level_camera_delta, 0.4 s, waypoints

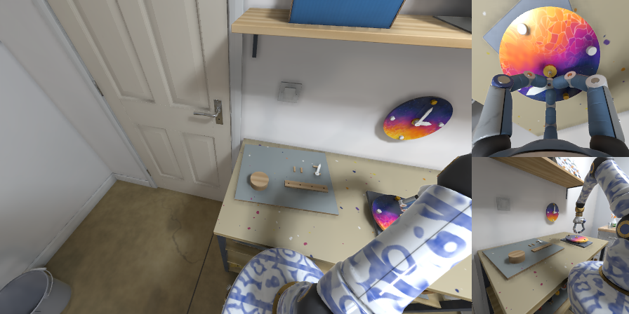R 620 598 275, -1 100 0, -23 0 97, 13, tips 0 -15 133, 11 7 132, -13 9 133. Base. Camera 685, 0 74 67, 100 0 0

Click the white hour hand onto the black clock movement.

R498511499497501501487t500512491i488494491m516486484 B500500500
